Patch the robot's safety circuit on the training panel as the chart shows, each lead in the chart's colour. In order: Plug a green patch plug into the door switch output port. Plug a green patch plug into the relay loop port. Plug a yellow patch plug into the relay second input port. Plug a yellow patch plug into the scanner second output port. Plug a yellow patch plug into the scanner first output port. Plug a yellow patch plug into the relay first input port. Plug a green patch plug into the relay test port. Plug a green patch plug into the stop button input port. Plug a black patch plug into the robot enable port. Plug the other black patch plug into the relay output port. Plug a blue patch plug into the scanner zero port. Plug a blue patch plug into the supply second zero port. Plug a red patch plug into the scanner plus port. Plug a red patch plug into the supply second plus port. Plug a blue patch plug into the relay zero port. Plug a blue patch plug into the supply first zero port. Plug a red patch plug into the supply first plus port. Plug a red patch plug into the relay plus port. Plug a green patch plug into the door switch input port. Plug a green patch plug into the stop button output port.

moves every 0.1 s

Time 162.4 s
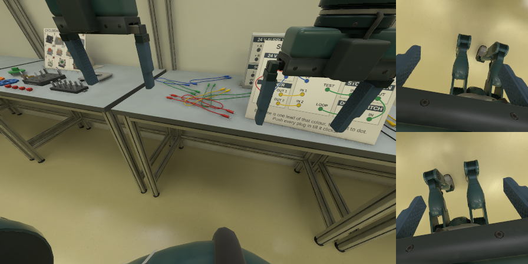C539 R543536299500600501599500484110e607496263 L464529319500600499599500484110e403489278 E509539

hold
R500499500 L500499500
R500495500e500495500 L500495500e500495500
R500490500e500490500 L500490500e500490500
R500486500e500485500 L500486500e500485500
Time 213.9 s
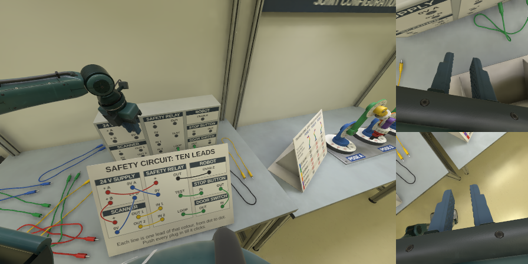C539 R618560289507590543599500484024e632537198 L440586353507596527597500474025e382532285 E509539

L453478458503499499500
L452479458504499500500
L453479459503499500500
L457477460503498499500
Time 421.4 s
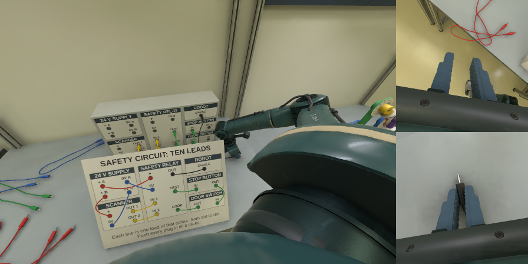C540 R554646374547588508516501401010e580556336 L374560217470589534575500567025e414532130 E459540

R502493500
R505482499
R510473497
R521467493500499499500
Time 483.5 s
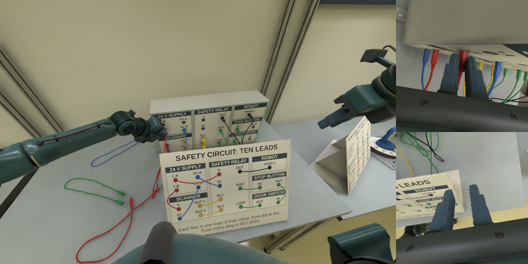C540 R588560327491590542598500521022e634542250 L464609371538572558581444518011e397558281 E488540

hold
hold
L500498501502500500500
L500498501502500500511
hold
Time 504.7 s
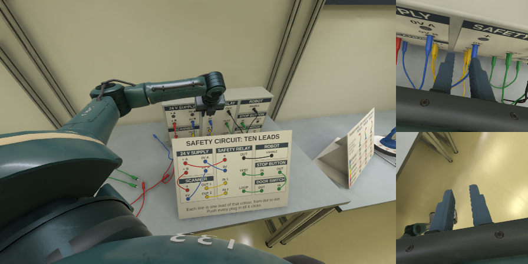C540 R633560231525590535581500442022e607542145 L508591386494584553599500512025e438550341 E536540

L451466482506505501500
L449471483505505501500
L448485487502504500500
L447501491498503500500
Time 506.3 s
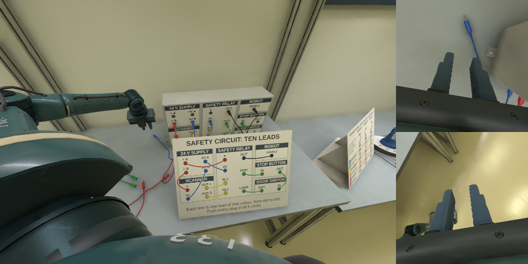C540 R633560231525590535581500442022e607542145 L436620396492592538598500520025e400545317 E536540

L507529539508489502500e529517528
L505526526506492502500
L504518514504496501500
L502513505
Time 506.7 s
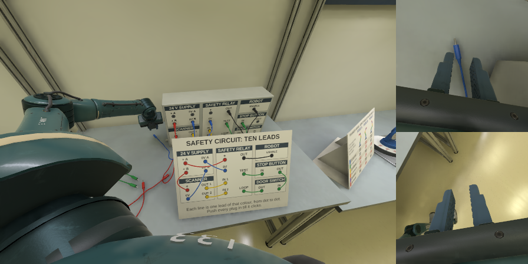C540 R633560231525590535581500442022e607542145 L438631408485588544595500532025e410551326 E536540

L501506501
hold
hold
hold
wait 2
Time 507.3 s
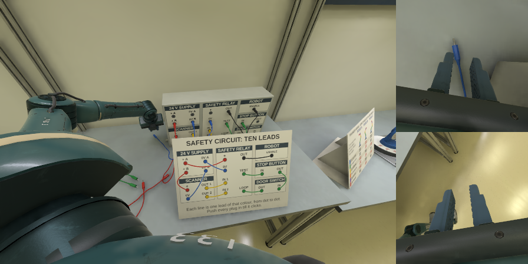C540 R633560231525590535581500442022e607542145 L438632408485588545595500532025e410552326 E536540

L499506502500499500505
L498513503
L496522505501500500500
L495528506
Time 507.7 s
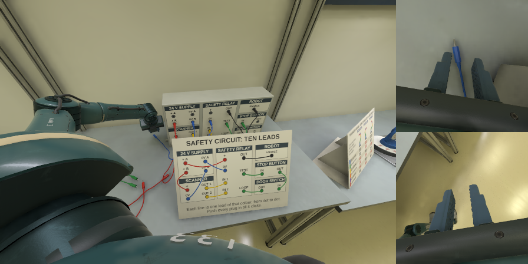C540 R633560231525590535581500442022e607542145 L437638410484588545595500532030e412554328 E536540

L495526505
L497521504
L498515503
L499510502
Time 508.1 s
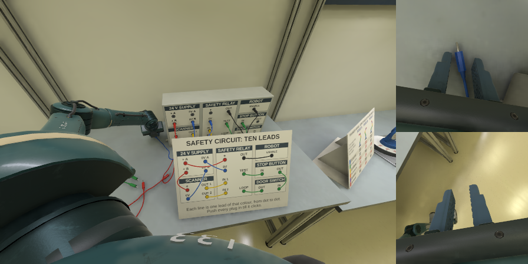C540 R633560231525590535581500442022e607542145 L436647411485588545595500532030e416559329 E536540

hold
L500501500
L500501500500500500470
hold
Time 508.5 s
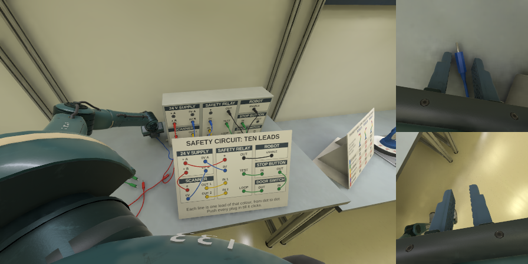C540 R633560231525590535581500442022e607542145 L435648412484588546595500532028e417559330 E536540

hold
hold
hold
hold
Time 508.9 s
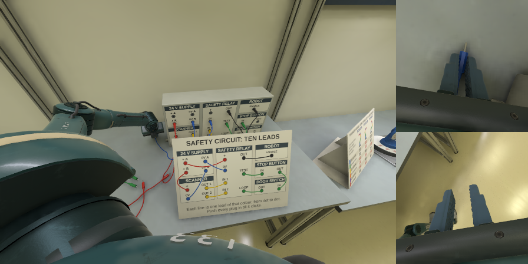C540 R633560231525590535581500442022e607542145 L436648412484588546595500532011e417559330 E536540

hold
hold
L500497500
L500491500
L498481497
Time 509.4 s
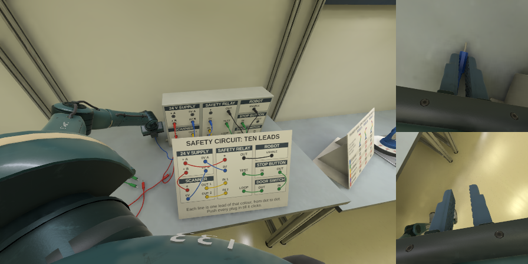C540 R633560231525590535581500442022e607542145 L436647411484588546595500532011e416558329 E536540

L497472491499501499500
L494464481498502499500
L491460471497502499500
L488458461497503499500
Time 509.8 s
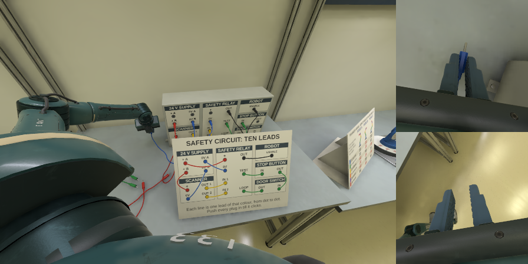C540 R633560231525590535581500442022e607542145 L433632404486589544595499530011e405550322 E536540

L486457455496503499500
L485456452495503499500
L486457452495504499500e471480457
L491458456
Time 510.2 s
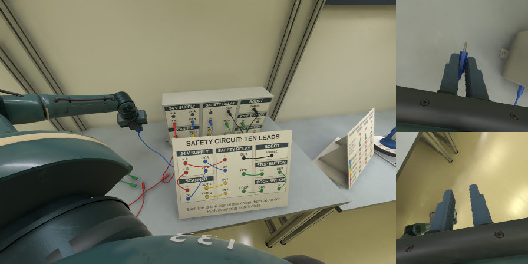C540 R633560231525590535581500442022e607542145 L428613384490591540597500525011e391539305 E536540

L498460461501502500500
L512464474505502502500
L528470488508501502500
L546478500507500502500
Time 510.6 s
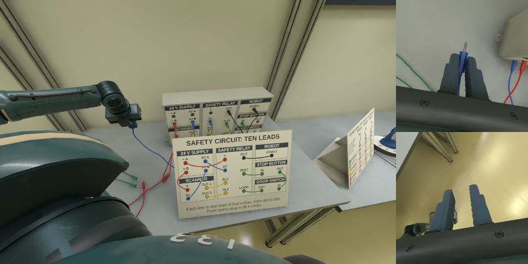C540 R633560231525590535581500442022e607542145 L433597373490588546597500523011e387536295 E536540

L558485507506500502500
L564490511503501501500
L565492511501502500500
L565493510500502499500
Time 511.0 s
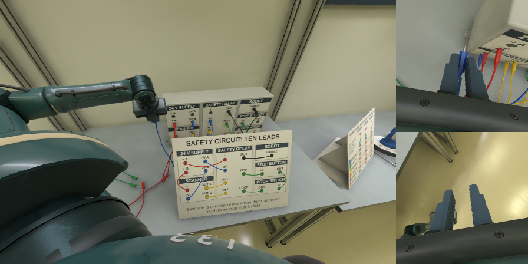C540 R633560231525590535581500442022e607542145 L459592377489586551598500522011e398542315 E536540

L566494509499502499500
L564495509499502500500e552512542
L560496510499502500500e552507535
L548502509500502500500
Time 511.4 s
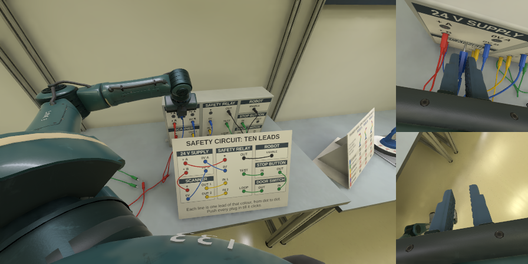C540 R633560231525590535581500442022e607542145 L486590381490586549598500519011e419548333 E536540

L535510508500502500500
L519517508
L508519508
L502515505
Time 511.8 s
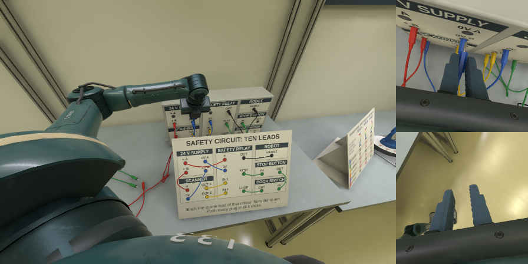C540 R633560231525590535581500442022e607542145 L496596384491586549598500518011e429551337 E536540

L500509503
L499504501
hold
hold
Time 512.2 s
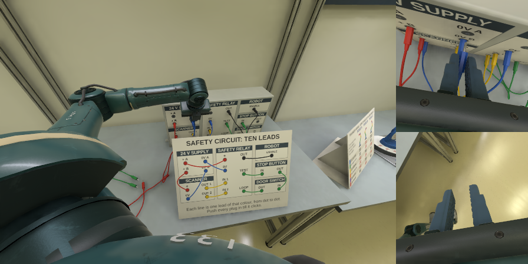C540 R633560231525590535581500442022e607542145 L496599385491586550598500517011e429552337 E536540

hold
L500500501
L500500504
L499499506
L499499506
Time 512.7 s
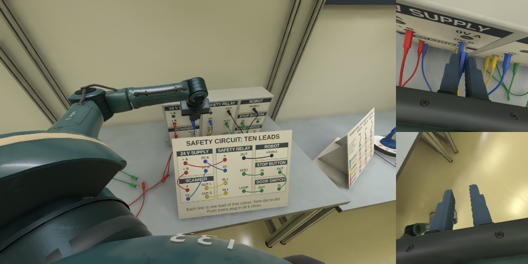C540 R633560231525590535581500442022e607542145 L496599387491586549598500517011e429552337 E536540

L499499505
L499500505
L499500506
L499500506
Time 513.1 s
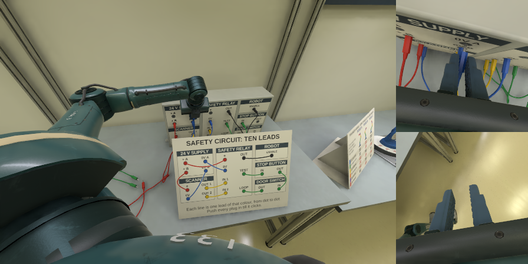C540 R633560231525590535581500442022e607542145 L495599389491587549598500517011e429552337 E536540

L499499507
L499499508
L499499509
L499499509
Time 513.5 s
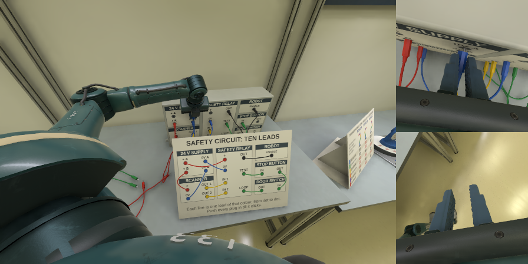C540 R633560231525590535581500442022e607542145 L495599391491587548598501517011e430552338 E536540

L498499510
L498499512
L498499513
L498499511
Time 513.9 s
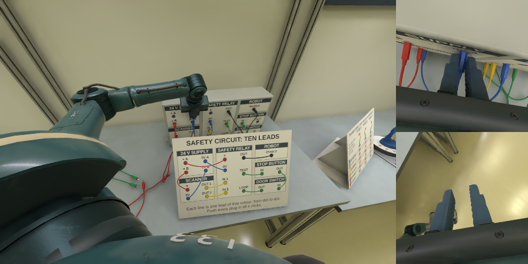C540 R633560231525590535581500442022e607542145 L495599392491588547599501517011e430552339 E536540

hold
hold
hold
L499499506
L500499502503500499511
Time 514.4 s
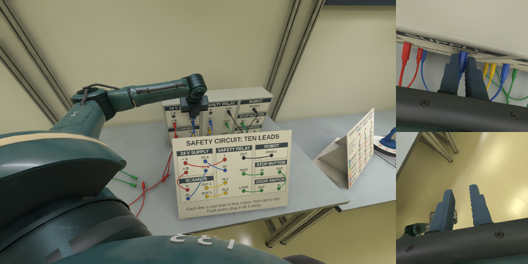C540 R633560231525590535581500442022e607542145 L495599392491587548599500517011e430552338 E536540

L500499501
L500501499501500500500
hold
hold
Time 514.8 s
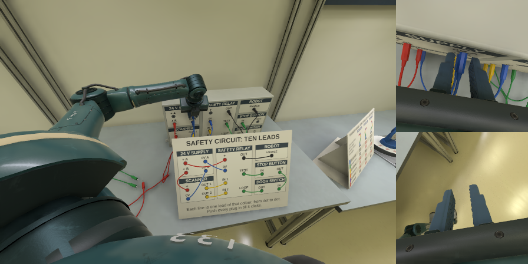C540 R633560231525590535581500442022e607542145 L495599392492587549598500517022e430552338 E536540

L500500500
hold
hold
L500495498
L501490496
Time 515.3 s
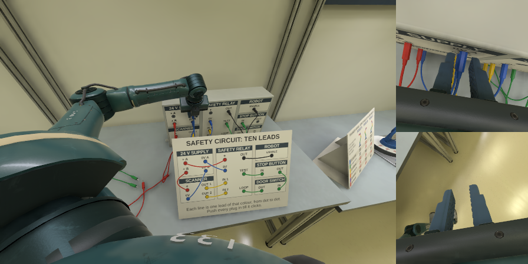C540 R633560231525590535581500442022e607542145 L495597391492587549599500517022e429552337 E536540

L502482492500501500500
L504475487500503500503
L508474484500509500500e495490499
L513477483500516500500e493490498
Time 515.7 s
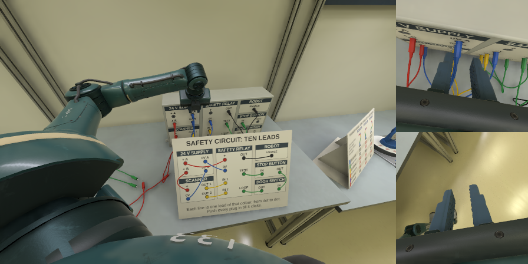C540 R633560231525590535581500442022e607542145 L498587386497587550600499508025e428549337 E536540

L516485484499524501500e491492497
L516491485497529501500
L514495485494531501500
L510496485492532502500
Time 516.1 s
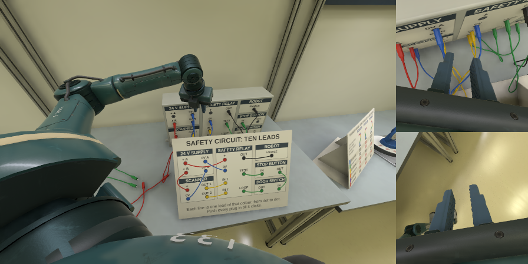C540 R633560231525590535581500442022e607542145 L504583379516589542594500466025e425547336 E536540

L507497485491532504500
L505497486491531506500
L504497487491530507500
L502498488492528508500
